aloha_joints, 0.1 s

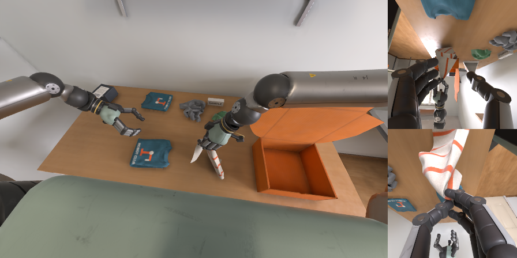R joints 99 36 -101 133 -56 -1 6, 369 -3 1083, -1 42 -91, -100 -1 1, 0, tips 0 -7 146, 23 -4 145, 0 9 149, -23 -3 145. L joints 103 86 -115 110 -53 41 -57, 420 302 1083, 1 -77 -64, 100 1 0, 51, tips 0 35 145, 23 -34 147, 0 -34 147, -23 -34 146. Torso joints 853. Base. Head 7 57. Camera 124 11 1566, 53 7 -84, 13 -99 0
[1.789, 1.502, -2.012, 1.922, -0.925, 0.717, -1.003, 0.41, 0.000, 0.035, 0.145, 0.023, -0.034, 0.147, 0.000, -0.034, 0.147, -0.023, -0.034, 0.146, 1.726, 0.629, -1.759, 2.316, -0.981, -0.013, 0.097, 0.00, 0.000, -0.007, 0.146, 0.023, -0.004, 0.145, 0.000, 0.009, 0.149, -0.023, -0.003, 0.145, 0.853, 0.000, 0.000, 0.000, 0.129, 0.999]

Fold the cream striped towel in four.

[1.787, 1.501, -2.013, 1.920, -0.923, 0.717, -1.004, 0.41, 0.000, 0.036, 0.145, 0.023, -0.034, 0.147, 0.000, -0.033, 0.147, -0.023, -0.034, 0.146, 1.745, 0.734, -1.706, 2.309, -0.946, 0.084, 0.031, 0.00, 0.000, 0.004, 0.140, 0.023, -0.005, 0.144, 0.000, -0.003, 0.144, -0.023, -0.003, 0.145, 0.853, 0.000, 0.000, 0.000, 0.130, 0.998]
